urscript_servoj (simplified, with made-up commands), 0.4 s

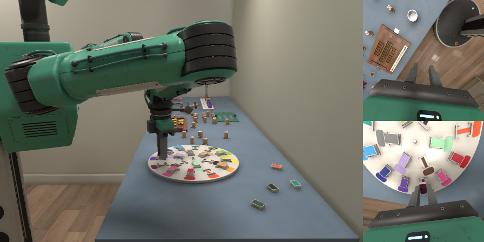R joints 103 39 -113 133 -92 72 -91, 395 -132 57, -1 0 -100, 6 -100 0, 18. L joints 108 70 -87 132 108 -100 -21, 396 298 220, -1 0 -100, -100 -8 1, 30. Torso joints 572. Base. Camera 172 -949 387, 33 91 -25, 94 -34 -1
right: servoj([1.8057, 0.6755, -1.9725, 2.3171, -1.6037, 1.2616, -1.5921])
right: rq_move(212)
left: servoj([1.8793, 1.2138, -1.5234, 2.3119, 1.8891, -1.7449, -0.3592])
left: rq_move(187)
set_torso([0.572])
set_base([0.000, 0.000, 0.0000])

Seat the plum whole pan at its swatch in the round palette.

right: servoj([1.7856, 0.6704, -1.9899, 2.3090, -1.6344, 1.2456, -1.5886])
right: rq_move(226)
set_base([0.000, 0.000, 0.0006])
